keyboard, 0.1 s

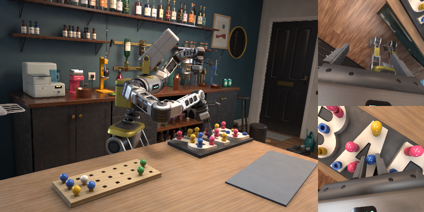R 300 405 1366, 41 91 -4, -9 0 -100, 25. L 263 189 1773, 0 100 0, -31 0 -95, 110. Base. Camera 473, 1 20 98, 100 -6 0

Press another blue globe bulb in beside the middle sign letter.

R> r8 w1 x9
